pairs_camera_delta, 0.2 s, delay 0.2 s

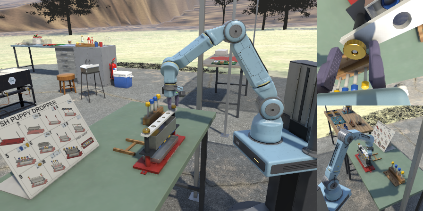R 59 3 1218, 2 94 33, -69 25 -68, 43. Camera 596, -2 -94 -33

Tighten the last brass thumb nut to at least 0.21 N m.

position x=+18 y=+1 z=-6 rotation rx=-0.9 ry=-48.2 rz=-17.3
